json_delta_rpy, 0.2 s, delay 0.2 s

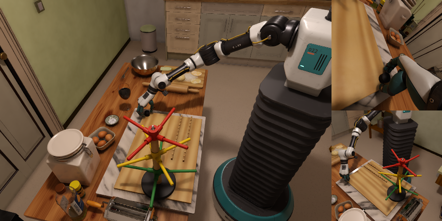R 314 -692 797, 0 0 -100, 95 -30 0, 44, tips 15 17 124, 23 76 126, 6 77 126, -10 40 66, -21 39 60. Base. Camera 973 15 1712, -56 -47 -69, -62 78 -3

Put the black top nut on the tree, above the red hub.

{"arm": {"grip": 0.27, "thumb": {"thumb_x": 0.1, "thumb_y": 3.0, "thumb_z": 0.0}, "index": {"index_x": 0.0, "index_y": -5.4, "index_z": 0.0}, "middle": {"middle_x": 0.0, "middle_y": -4.4, "middle_z": 0.1}}}
